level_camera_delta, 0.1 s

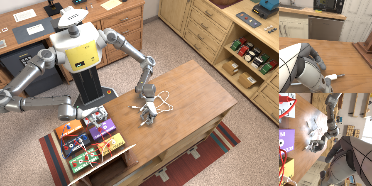R -198 1087 505, 70 56 -45, 54 0 84, 12, tips 16 31 122, 18 71 124, 7 46 80, -11 43 72. L 57 1268 601, -49 74 -46, -68 0 73, 12, tips 16 -31 122, 18 -71 124, 7 -47 80, -11 -43 71. Base. Camera 1288, 1 83 55, 100 -2 0

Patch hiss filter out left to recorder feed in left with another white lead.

R499500500500500500499t500500500i500499500m500500500r500500500 L491520493500500500500t500501500i500500500m500500500r500500500 B500500500
